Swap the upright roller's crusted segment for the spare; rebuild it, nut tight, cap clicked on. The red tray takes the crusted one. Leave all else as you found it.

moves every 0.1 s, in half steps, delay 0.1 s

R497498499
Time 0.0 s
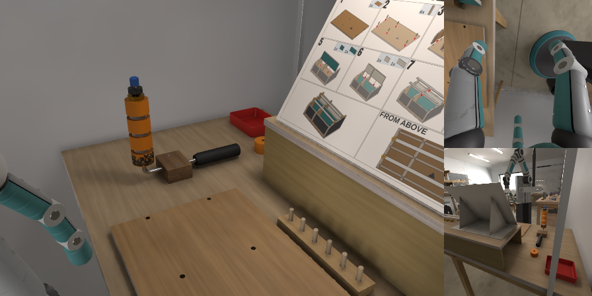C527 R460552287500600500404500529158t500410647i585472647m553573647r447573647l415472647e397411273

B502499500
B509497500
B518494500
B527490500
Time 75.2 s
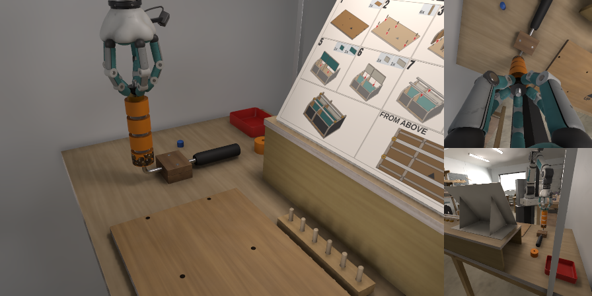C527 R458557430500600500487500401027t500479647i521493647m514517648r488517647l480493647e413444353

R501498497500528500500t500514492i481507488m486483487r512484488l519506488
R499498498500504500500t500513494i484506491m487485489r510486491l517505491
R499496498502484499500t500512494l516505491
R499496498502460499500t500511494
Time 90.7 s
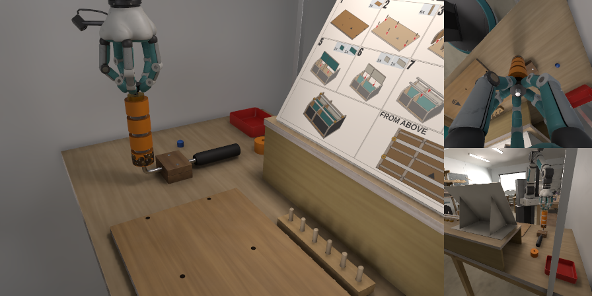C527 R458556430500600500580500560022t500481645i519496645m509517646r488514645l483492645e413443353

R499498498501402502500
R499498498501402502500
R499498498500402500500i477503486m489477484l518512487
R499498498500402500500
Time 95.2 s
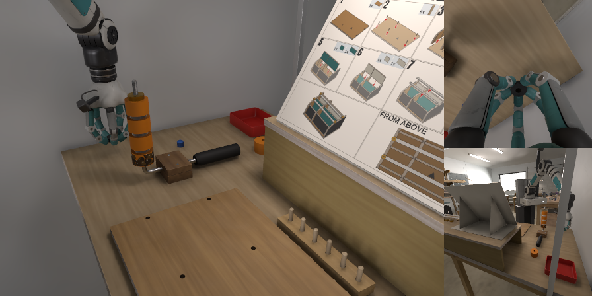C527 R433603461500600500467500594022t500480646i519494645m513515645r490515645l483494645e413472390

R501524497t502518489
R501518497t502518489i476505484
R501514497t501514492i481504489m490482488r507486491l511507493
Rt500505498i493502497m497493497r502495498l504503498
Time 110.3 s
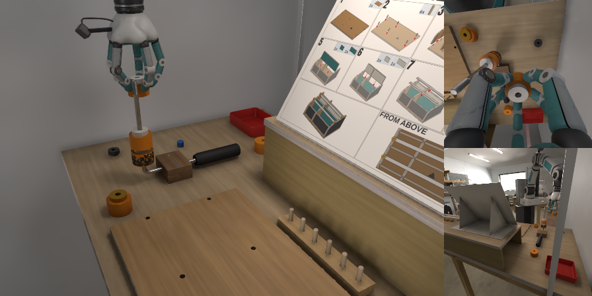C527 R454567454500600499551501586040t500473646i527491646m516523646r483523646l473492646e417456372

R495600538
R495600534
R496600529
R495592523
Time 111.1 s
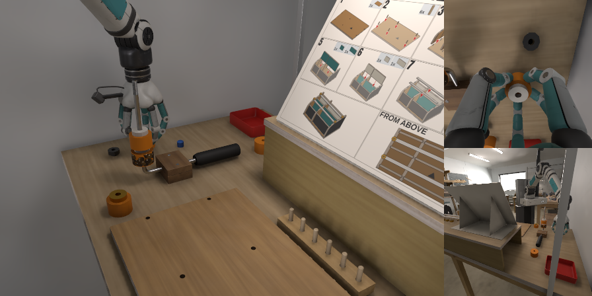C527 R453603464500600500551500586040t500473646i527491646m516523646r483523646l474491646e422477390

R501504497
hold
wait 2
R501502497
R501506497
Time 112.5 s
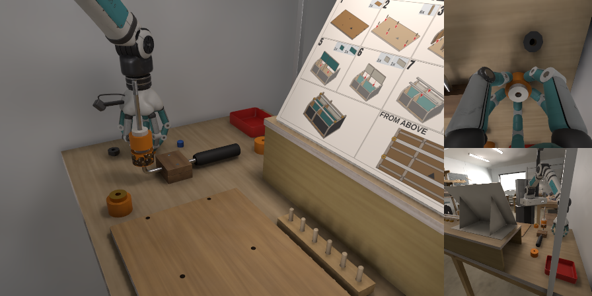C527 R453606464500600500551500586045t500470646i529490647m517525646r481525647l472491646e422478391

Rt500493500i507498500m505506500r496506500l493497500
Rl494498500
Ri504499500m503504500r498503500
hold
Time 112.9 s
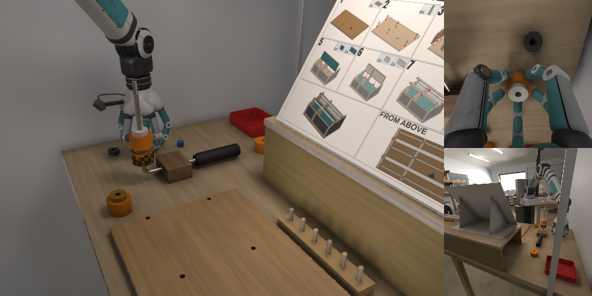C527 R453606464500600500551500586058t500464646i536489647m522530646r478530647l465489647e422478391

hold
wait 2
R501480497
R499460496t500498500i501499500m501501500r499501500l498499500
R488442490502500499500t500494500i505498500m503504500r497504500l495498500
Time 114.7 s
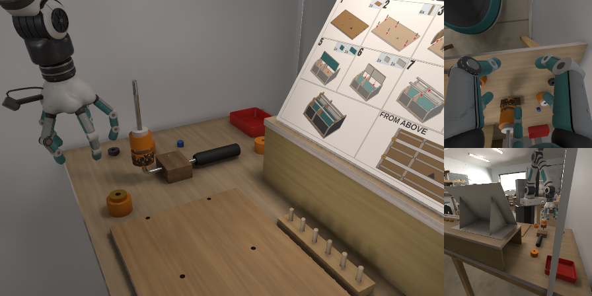C527 R432585419508599514551484585103t500440647i557481647m535548647r465548647l443481647e406442353

R573500438507500495500
R571500468505500496500
R561500499503502497500
R542500521
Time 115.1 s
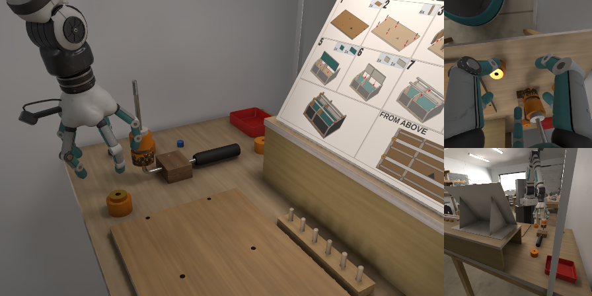C527 R447586412510598518550479584103t500440647i557481647m535548647r465548647l443481647e410442350

R527500529
R518498527
R517498524t500502500i499501500m499498500r501499500l502501500
R510498516t500501500i499500500m500499500l501500500
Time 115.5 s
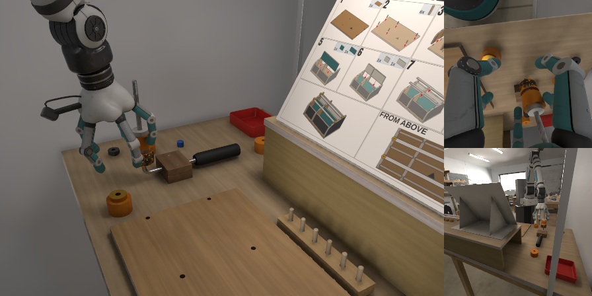C527 R452586418511598518551479584103t500441647i557482647m535548647r465548647l443481647e413444354

R505498507t500504500i494502500m497495500r504495500l506502500
R503496501t500501500i499500500m499499500r501499500l501500500
R503496501t500504500i496501500m497497500r502497500l504501500
R503498501t500505500i495502500m497496500r503496500l505502500
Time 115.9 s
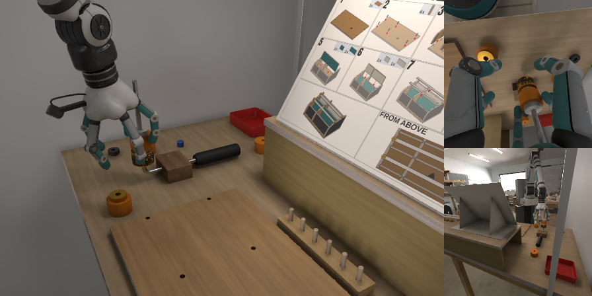C527 R452585420511598518551479584097t500443647i554482647m533545647r467545647l447482647e413444354

R503498501
R503498501t500505500i495502500m497496500r503496500l505502500
R503498501t500505500i495501500m497496500r503496500l505502500
R503498501t500505500i495501500m497496500r503496500l505502500
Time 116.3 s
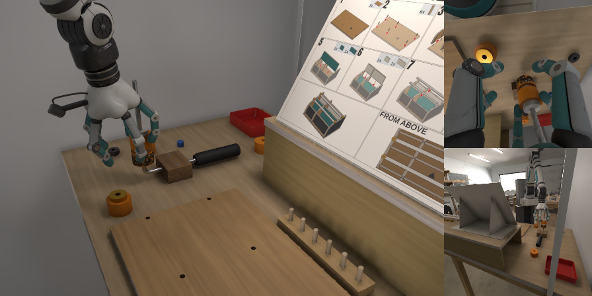C527 R453585420511598518551479584085t500450647i548485647m530541647r470541647l452485647e414444355

R503498501t500501500i498500500m499499500r501498500l502501500
R503498501t500502499i496502499m497496499r503496499l504501499
R503498501
Rt500504499i494502499m495495499r505495499l506502499
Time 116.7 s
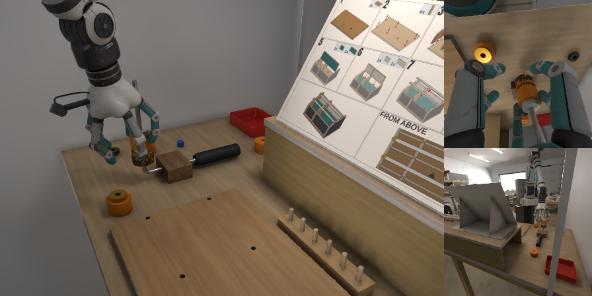C527 R453585421511598518551479584079t500453646i544486646m529538646r471537646l457486646e414445355

Rt500504500
Rm495496499
Rt500499501i503499501m498501501r501502501l497499501
R499496498m498502501
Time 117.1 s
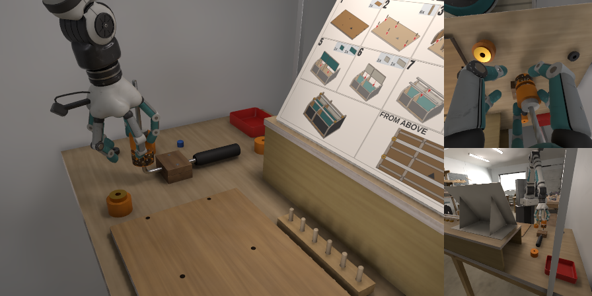C527 R453585421511598518551479584075t500456646i540487646m529536646r471536646l460487646e414445355

R499484498m497502501r502502501
R499468498r503501500l498499500
R501446497502500499500m496501499
R501428497r504500499
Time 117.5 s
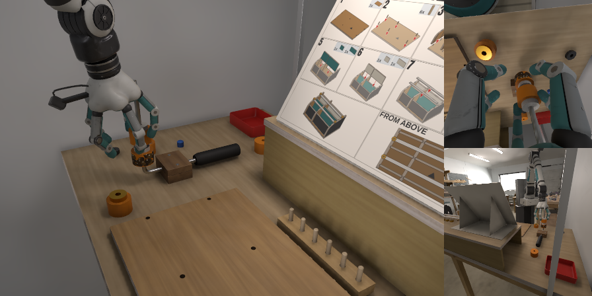C527 R453579421511598518551479584078t500454647i544486647m529538647r471538647l457486647e411442351

R501418497
R502414499m496500499r504500499
R502412499502500499500m495500499
R500412500m495499499r504500499
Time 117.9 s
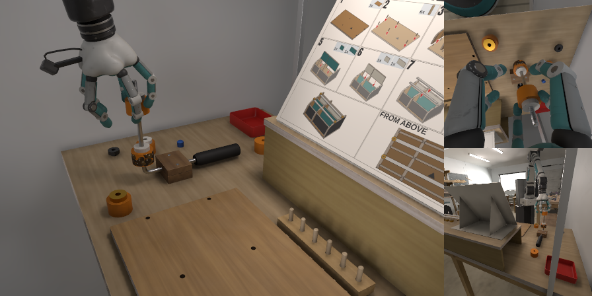C527 R453561421511598519550478583078t500454647i544486647m529538646r472538647l456486647e405438340

R501414497r505500499
R500422500m495499500r505499499
R493440505m494499500
R481462513r506499499
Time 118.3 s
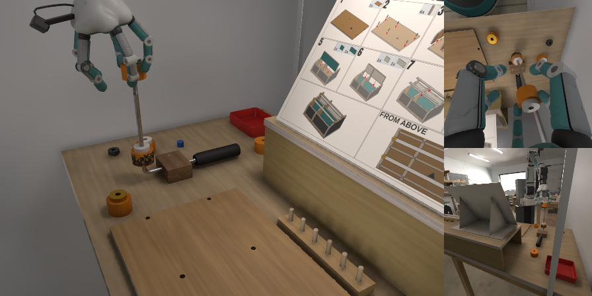C527 R453545422512597519550477583078t500454647i544486647m529538647r471538647l456486647e400436332

R468494522
R456522533
R453552534m493499499r506498499
R453574534
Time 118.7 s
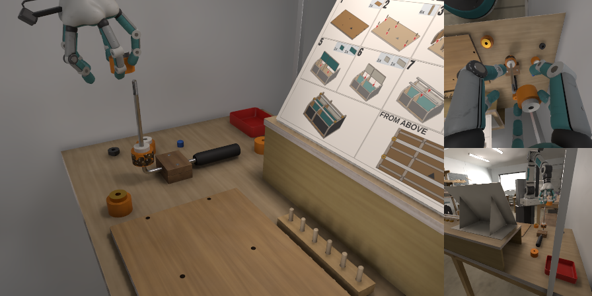C527 R444549428512598519550478583078t500454647i544486647m528538647r472538646l456486647e400436336

R458588530r507498499
R464592524
R471592519m493499499
R474594518
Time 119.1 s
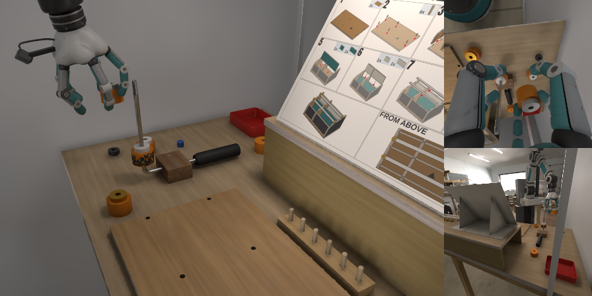C527 R436569434512598519550478583078t500454647i544486647m528538647r472538646l456486647e403440350

R476596515m492499499r508498499
R479596512
R483594511
R487586507r508498499
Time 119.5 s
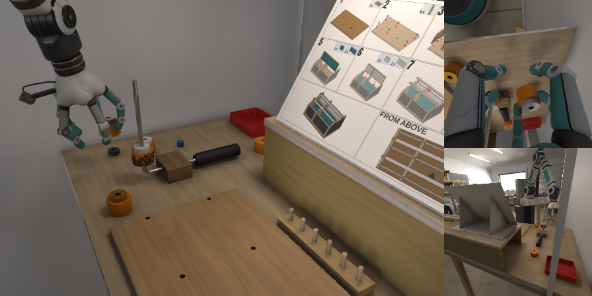C527 R431590438512598519551478583078t500454647i544486647m528538647r472538646l456486647e406448366

R492568503
R496550499m491499498r509498499
R499530498501498502500
R501516497497498503500
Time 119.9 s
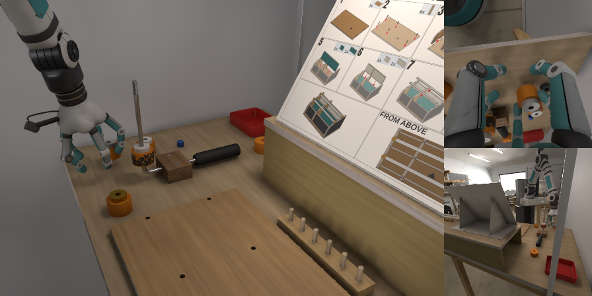C527 R430602438511598519550478584077t500454647i544486647m528537646r472538647l456486647e408455374

R502510499493500505500
R502510499493500505500
R501506497494500502500m491499499
R501500497498500501500r510497499
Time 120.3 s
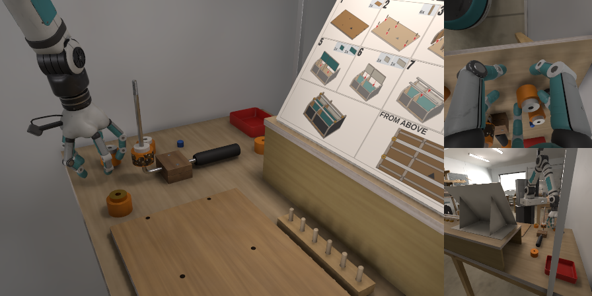C527 R430605438508599514551484585077t500454647i544486647m528537646r472538647l456486647e409457377

Rm490499499
hold
hold
R502502499498500501500r510498498
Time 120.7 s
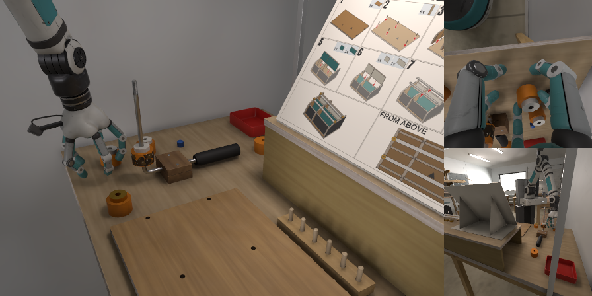C527 R430605438508599514551484585077t500454647i544486647m528538647r472537647l456486647e409457377

R503506501496500499500
R502508499m489498498
R499506498t500498500i502500500m490499498r509500498l498500500
Rt500496500i503499500m491501499r508502498l497499500
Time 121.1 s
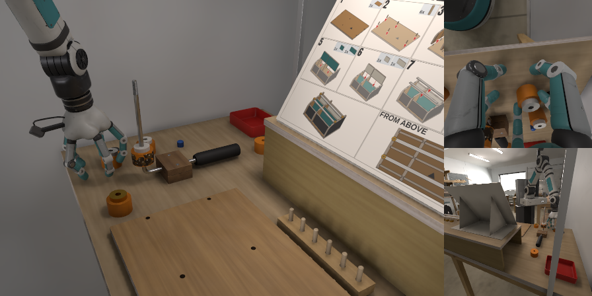C527 R430607439509599512550485585077t500454647i544486647m528538647r472537647l456486647e410458378

R499500496t500498500i501499500m490500499r509500498l499500500
R498498494t500496500i504499500m492503499r507503498l496499500
Rt500499500i502499500r508501499l498499500
R500498494t500496500i505499500m495505499r506504499l495498500
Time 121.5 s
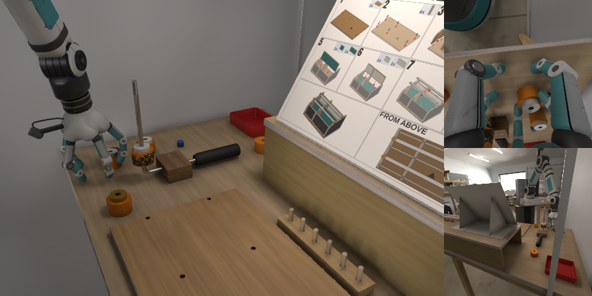C527 R430607438509599512551485585083t500450647i547485647m528540647r471541646l453485646e409458378

R500498494t500499500i502499500m494502499r507501499l498499500
R498498494t500496500i504499500m497504499r504504499l496499500
R498498494t500498500i501499500m496502499r504501499l499500500
R498498494t500495500i504499500m499504499r501504500l496499500
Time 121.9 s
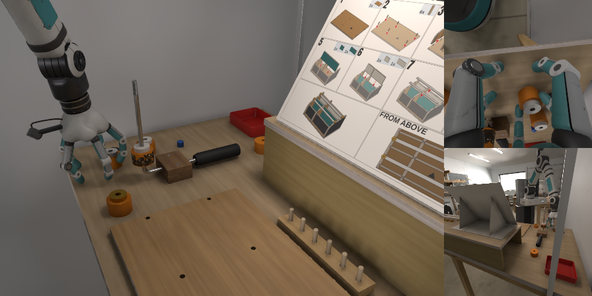C527 R429607437509599512551485585090t500447647i550484647m529545646r471545646l450484646e409458378

R498496494t500499500i502499500m498502499r502501500l499499500
R498496494t500496500i505499500m501504500r499503500l495498500
Rt500495500i505498500m502505500r497505500l495498500
Rm503505500r496505500
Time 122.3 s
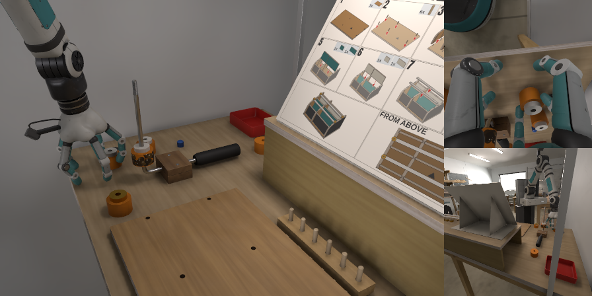C527 R429607436509599512551485585098t500443647i554482647m530549646r470548646l446482647e409458377

R501498497i503499500m504502500r496503500l497499500
Rm504499500r496499500
Rm503498501
hold
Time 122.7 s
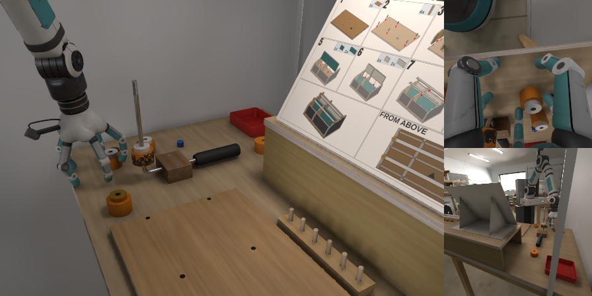C527 R429606436509599512551485585105t500440647i557481647m534550646r465549646l443481647e409458377

hold
R501482497
R501462496
R502444489500502500500
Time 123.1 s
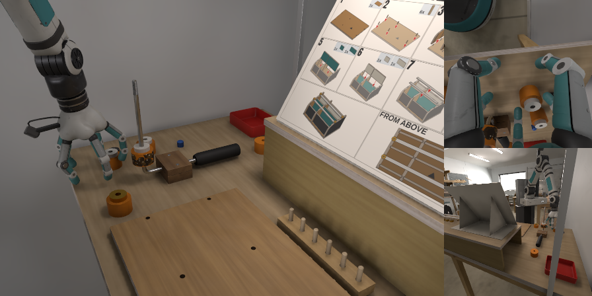C527 R429603436509599512550485585104t500440647i557481647m535549647r465549646l443481647e408455375

R505434477502504499500
R512444451504506499500
R521462422504506499500
R533486408504506499500
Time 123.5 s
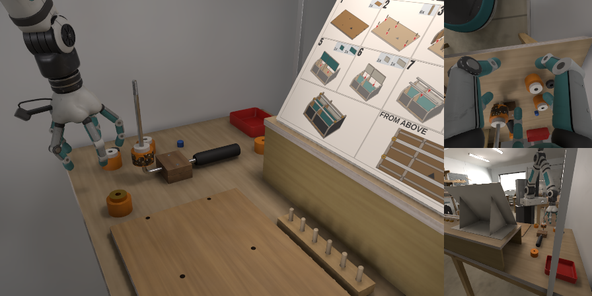C527 R431592426510599514553483583104t500440647i557481647m535549647r465549646l443481647e407446362

R540504409504508499500
R549516429504508499500
R554520455504506499500
R551516488501504497500
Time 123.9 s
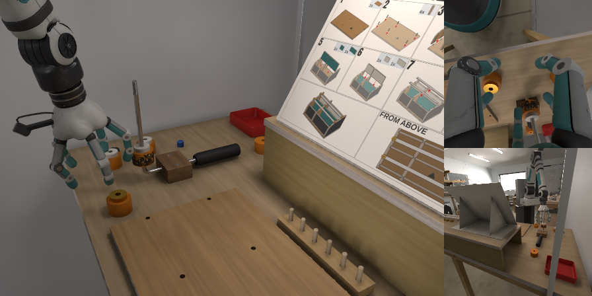C527 R441594412511598517557480579104t500440647i557481647m535549647r465549646l443481647e411444356

R541508515
R532502529502502499500
R525500527
R521498524
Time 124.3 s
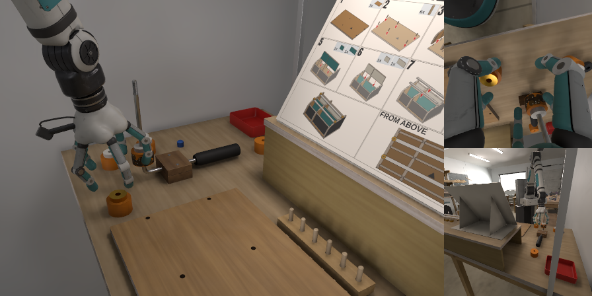C527 R449596416512598517559479578104t500440647i557481647m535549647r465549646l443481647e415447360

R518498521t500502500i498501500m500498500r501498500l502501500
R511498513t500504500i496501500m498496500r503496500l504501500
R506496504i495502500m497496500r503495500l505502500
R503496501t500501500i499500500m500499500r501499500l501500500
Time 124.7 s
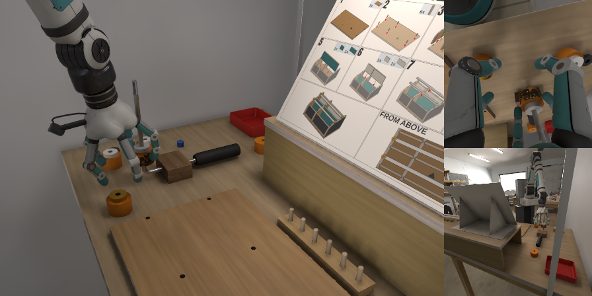C527 R451595420512598517559479578098t500443647i554482647m534546647r467546646l446482647e416448361

R503498501t500503500i497501500m499498500r501498500l503501500
R503498503t500505500i495502500m497496500r503496500l505502500
hold
R503498501t500505500i495502500m497496500r503496500l505502500
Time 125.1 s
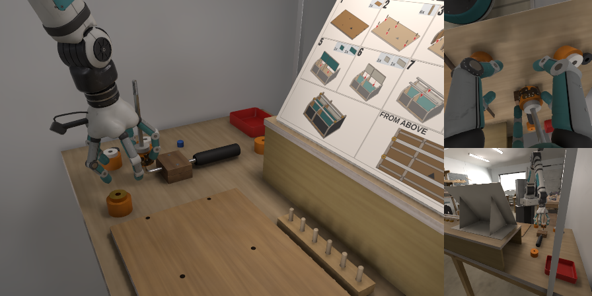C527 R452595421512598517559479578090t500447647i550484647m531543647r469543646l450484647e417448361

R503498501t500505500i495501500m497496500r503496500l505502500
R503498501t500505500i495501500m497496500r503496500l505501500
R503498501t500501500i498501500m498498500r501499500l502500500
R503498501t500503499i495502499m497496499r503496499l504501499
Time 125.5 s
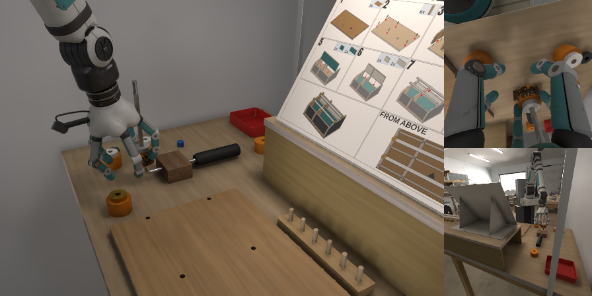C527 R452595421512598517559479578081t500452647i545485647m529540647r471539646l455485647e417449362

R503496501t500502499m497496499
Rt500504499i494502499m495495499r504495499l505502499
Rt500503500l504502500
Rt500499501i503499501m498501500r502501501l498500501
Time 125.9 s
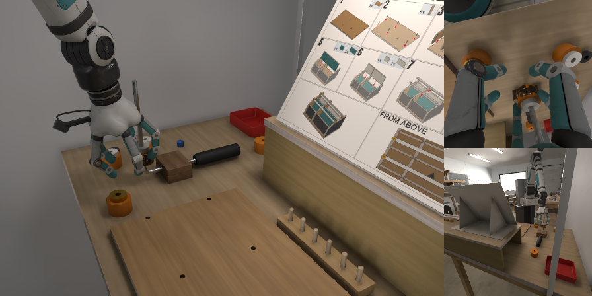C527 R453595422512598517559479578075t500456646i540487646m528536646r471536646l459487646e417449362

Rt500498501
R499496498
R499484498r503501500
R501468497m497500500
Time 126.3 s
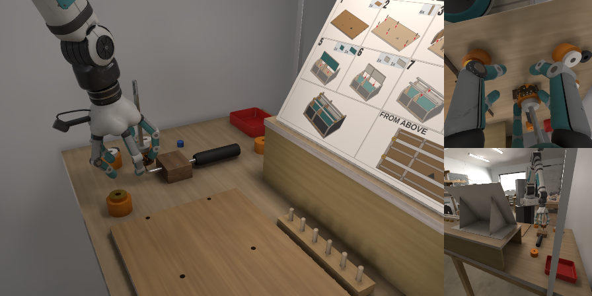C527 R452594422512598517559479578078t500454647i544486647m529538647r471538647l456486647e416448361

R501446497r504500500
R501426497
R500416500m496500500r504499500
R500412500499500498500
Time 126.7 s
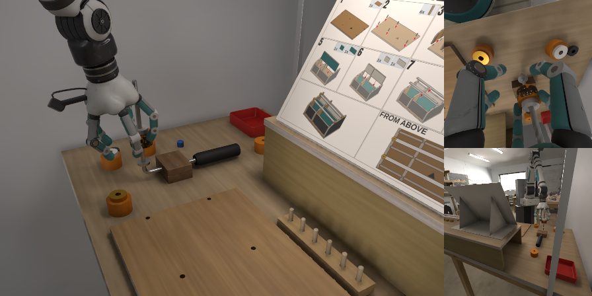C527 R453579422512598517559479578079t500454647i544486647m529538647r472538647l456486647e411442352

R500412500m495500500r504499499
R502410499502500499500r504499499
R501410497m495499499
R501412497r505499499
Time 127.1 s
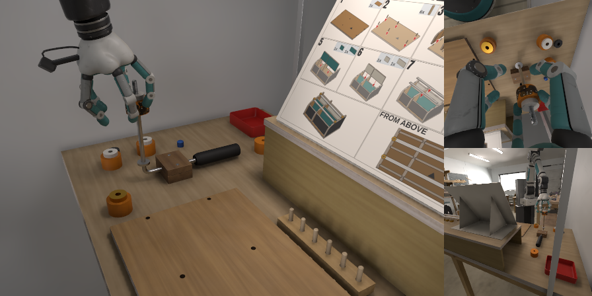C527 R453560422513597518558478578078t500454647i544486647m528538647r472538647l456486647e404438340

R501416497m495499499
R503420501
R512434510500498500500m494499499r506499499
R528450526500496500500
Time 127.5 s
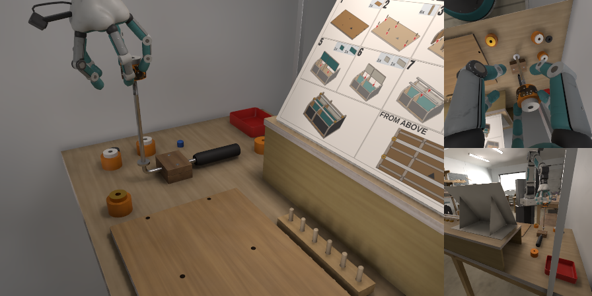C527 R453544423513597518558477578078t500454647i544486647m528538647r472537647l456486647e400436333

R548472546500494500500
R563492563500492500500
R569516569500490500500
R569536567502490499500r507499499
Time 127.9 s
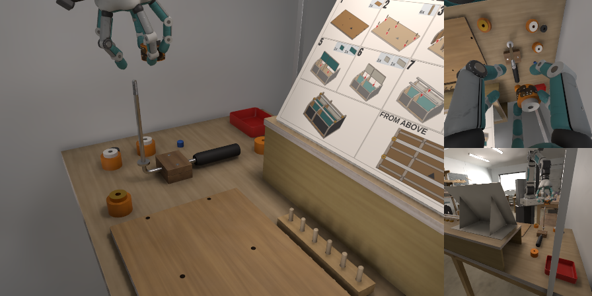C527 R465541435512598518553478582077t500454647i544486647m528537647r472537647l456486647e409440345

R565552562502492499500m493499499
R561558557502492499500
R558564556501490497500
R556564554501490497500
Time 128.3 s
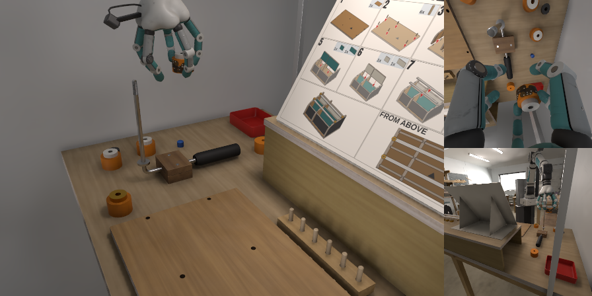C527 R479554449510598519547478585077t500454647i544486647m528537647r472537647l456486647e420449361

R552560551502492499500m493499498
R548550544502494499500r508499499
R536534534502496499500
R523518524502496499500m492500499
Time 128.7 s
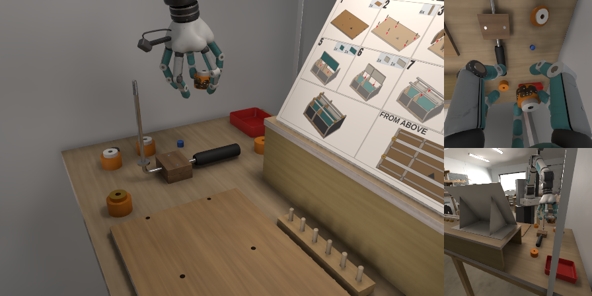C527 R489565459509598519543478588077t500454647i544486647m528537646r472537647l456486647e429461371

R512506510
hold
Rm492499499
Rr509499498
